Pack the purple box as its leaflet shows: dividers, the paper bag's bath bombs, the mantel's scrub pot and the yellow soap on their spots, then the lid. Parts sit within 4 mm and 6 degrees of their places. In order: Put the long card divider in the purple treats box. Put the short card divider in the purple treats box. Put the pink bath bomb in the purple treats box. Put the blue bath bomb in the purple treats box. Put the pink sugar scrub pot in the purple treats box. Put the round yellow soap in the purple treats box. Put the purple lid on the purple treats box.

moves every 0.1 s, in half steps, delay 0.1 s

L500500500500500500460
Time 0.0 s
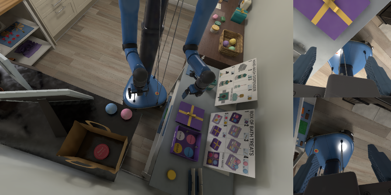C564 R510700351500600500402500480094e493666425 L600699354500600500402500480094e597664431

R504500509498496499500 L510496506498498499460
R512500523496490500500 L523492516497494498460
R520500544496482500500 L543488530495488497460
R528500567498472499500 L565482543491484495460
R532500579500468500500 L577478550490482494465
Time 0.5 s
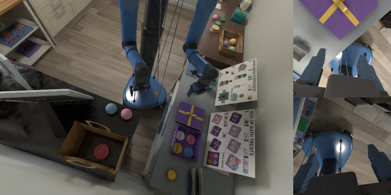C564 R513700357501600497405500469094e491667430 L607697359502600497404501473055e598665435

R536500581502468501500 L578478553491482495500
R535502579504468500500 L579480551492480493500
R533502578504466500500 L577480550492480493500
R533502578503466502500 L577480550492480493500
R534502580502468501500 L579480551492480493500
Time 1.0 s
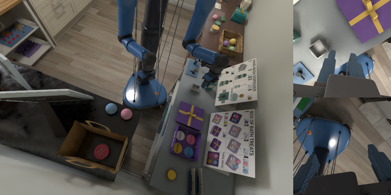C564 R522700380500600499419499441094e483665444 L629691373508599489410502456026e599666447

R534502580501468498500 L580478549491480492500
R534502580501468498500 L581478552491480492500
R531500567503472499500 L579478551492482493500
R521500547503480499500 L578478548492482493500
R513502526501488498500 L569482540492484493500
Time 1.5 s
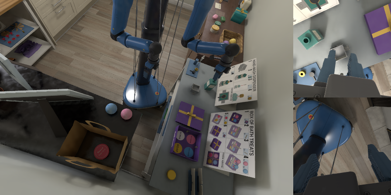C564 R531700400500600499440499420094e471663448 L651685388516597482420503440026e597667452

R506502510 L550488529494488494500
L528492519498492496500
hold
hold
L500500500
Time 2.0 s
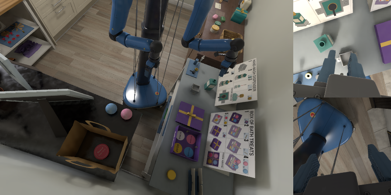C564 R532701402500600500442500418094e468662447 L660683394521596480425503434026e597667452

B501498495
B503493483
B506487467
B509482453
R493500496 B511477443
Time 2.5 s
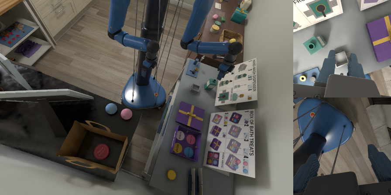C564 R525700401500600499436499423094e465662449 L652683383519596479421502439026e594667447

B512474436
L497498498 B512473433
B511474435
B510477442
B508482452
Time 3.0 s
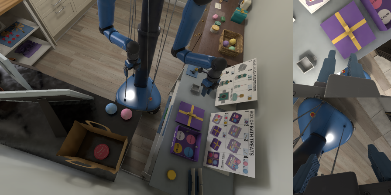C564 R499701397500600500421500439094e451662459 L619683351515596476409503458026e576667426

B506488466
B503494483
B503499492
B508504487
B515508474
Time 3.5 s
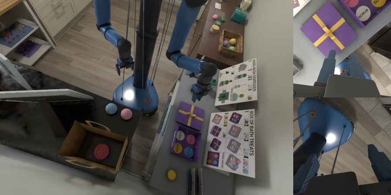C564 R487700398500600499414500448094e447662465 L601683339512596474405503469026e567667418

B523511461
B529514452
B534516443
B536517437
B538517435
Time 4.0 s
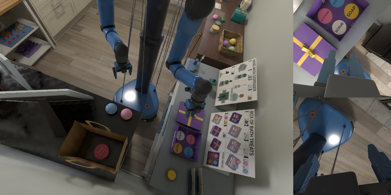C564 R482701388500600500407500464094e453662461 L583683309507596472401503487026e565667397

B538517435
B535516438
B531515445
B527513453
B521510463
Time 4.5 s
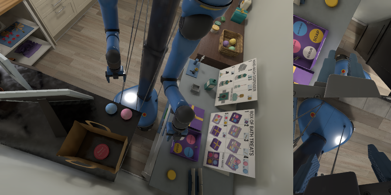C564 R472701377500600500401500487094e461662455 L553683277500596472401503510026e554667365

B514507475
R501498505500500500500 B506503489
hold
hold
hold
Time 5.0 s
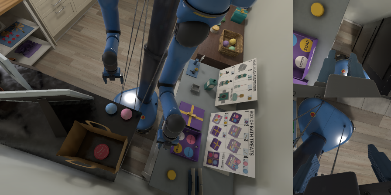C564 R469700375500600500400500493094e464663452 L543683270498596472401503516026e549667356

hold
hold
hold
hold
hold
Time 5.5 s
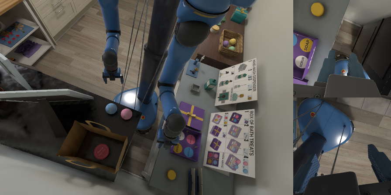C564 R469701375500600500400500493094e464662452 L543683270498596471401503516026e549667356

hold
R500506500e500506500 L500506500e500506500
R500520500e500522500 L500522500e500522500
R500536500e500536500 L500536500e500536500
R500548500e499540502 L500546500e501542503
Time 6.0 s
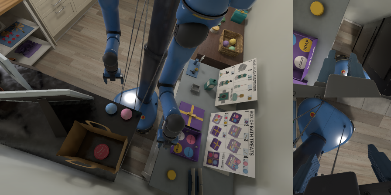C564 R469703375500600500400500493094e464665452 L543685270498596471401503516026e549669356

R500552500e501540503 L500550500e500542504
R500544500e500540500 L500544500e501540503
R500540500e500540500 L500540500e500540500
R500538500e500540500 L500540500e500540500
R500534500e500540500 L500534500e499540497
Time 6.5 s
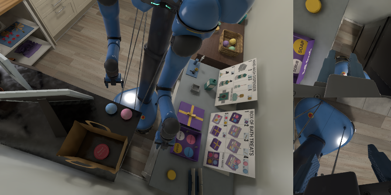C564 R469717375500600500400500493094e464676452 L543699270498596471401503516026e549680357

R500522500e500538496 L500522500e500536493
hold
hold
hold
hold
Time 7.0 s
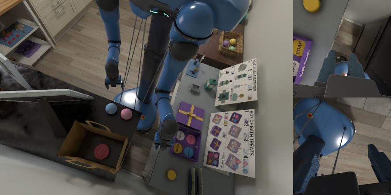C564 R469721375500600500400500493094e464683452 L543703270498596471401503516026e549687356

hold
L518506490503500499500
L538512478504500500500
L561516466507500500500
L580522459508500498500
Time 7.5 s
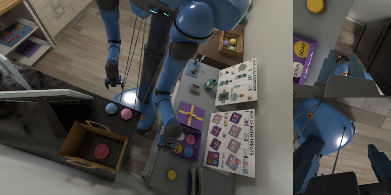C564 R469721375500600500400500493094e464683452 L549705267498596474401502516026e549687353

L586524456510500499500
L587524454510500499500
L587522454508500498500
L587524454508500498500
L587524454510498499500
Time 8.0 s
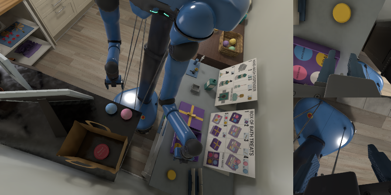C564 R469721375500600500400500493094e464683452 L573711254499598483401501517026e554685338

L587522454510498499500
L587522454508500498500
L587524454508500498500
L587524454510500499500
L586522453508500498500
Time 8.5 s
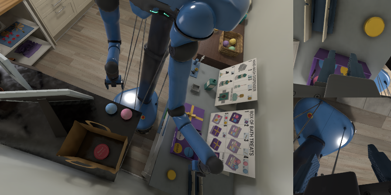C564 R469721375500600500400500493094e464683452 L598719242499600492401500516026e565678320

L585522454508500498500
L579526456508500498500
L556538468505500499500
L533546482
L514544492499500497500
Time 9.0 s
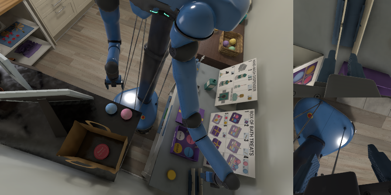C564 R469721375500600500400500493094e464683452 L617728231499600500401499516026e579662302

L504534498
L498518499
hold
hold
hold
L499508497
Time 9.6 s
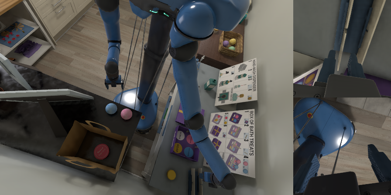C564 R469721375500600500400500493094e464683452 L618733231500600500401500516026e581660300

L500518496503500499500
L500524496
L501526498
L500520500
L501510498
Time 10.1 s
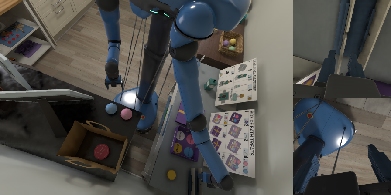C564 R469721375500600500400500493094e464683452 L618739230500600501401500516026e582656297

L500504500
hold
L500498500500500500495
hold
hold
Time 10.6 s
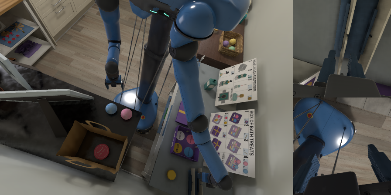C564 R469721375500600500400500493094e464683452 L618740230500600501401500516026e582655296

hold
L500500500500500500495
hold
L500498500498500499495
hold
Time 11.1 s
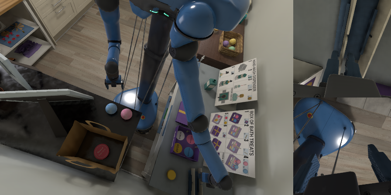C564 R469721375500600500400500493094e464683452 L618740230500600501401500516012e582654296

L499500502500500500497
hold
L500500500500500500497
hold
hold
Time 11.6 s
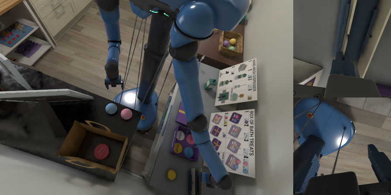C564 R469721375500600500400500493094e464683452 L618740230500600500401500516002e582655296

hold
L500490500
L500476500
L500450504
L499426513
L498420536502502501500
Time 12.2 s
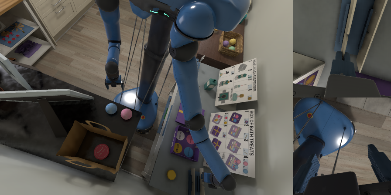C564 R469721375500600500400500493094e464683452 L618732230501600500401501516002e581659299

L495424555502504501500
L494430566500506500500
L493436572500506500500
L490452577500506500500
L486470582500506500500
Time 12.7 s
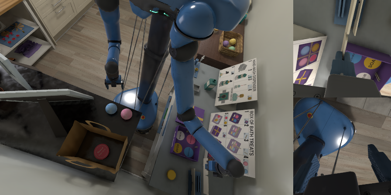C564 R469721375500600500400500493094e464683452 L617712247501600499402501520002e576671312

L482492587497506498500
L478510589493508496500
L476522593495508497500
L474528596500506500500
L473530598504506500500
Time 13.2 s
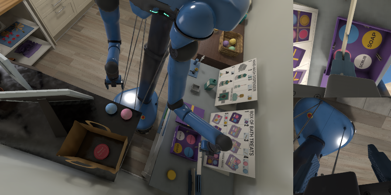C564 R469721375500600500400500493094e464683452 L611713271503600495404505527002e566682333

L475530594504506500500
L478524577503506502500
L484516555503504502500
L492510530503502502500
hold
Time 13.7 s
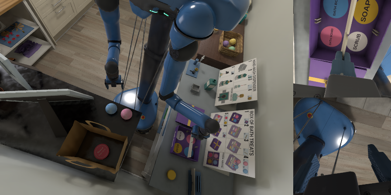C564 R469721375500600500400500493094e464683452 L605719292502600497405503531002e555687350

hold
hold
L500508500496500502500
L499518502495502504500
L499524502495502504500
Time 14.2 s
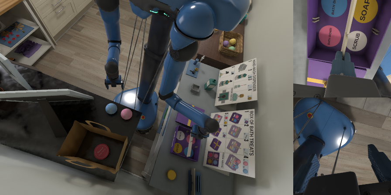C564 R469721375500600500400500493094e464683452 L605721292500600496405502532002e554687351

L499526502496500502500
L501522503
L501512503
L501504505
L501502505
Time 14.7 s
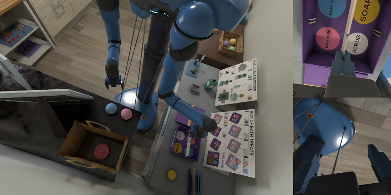C564 R469721375500600500400500493094e464683452 L605726293499600494405501532002e553687353

hold
L500502500503500499500
L500504500505500499500
L500504500505500499500
L501502498505500499500
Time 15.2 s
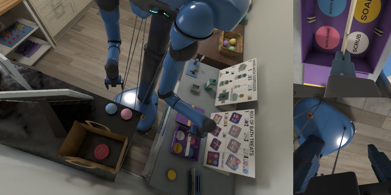C564 R469721375500600500400500493094e464683452 L605727293500600497405501532002e553687353

L501502498505500499500
L498504499
L498508499503500499500
L498512499
L500514500
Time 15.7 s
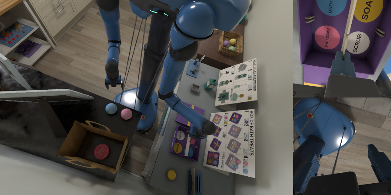C564 R469721375500600500400500493094e464683452 L605729293501600501405500532002e554687352

L500516500
L500520500
L500524500
L500526500
L500528500
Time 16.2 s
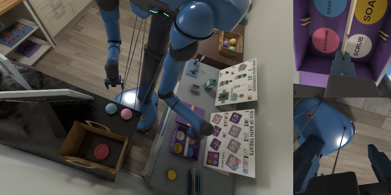C564 R469721375500600500400500493094e464683452 L605734293501600501405500532002e553687353

L500530500
L500524500
L500514500
L500508500
L500506500
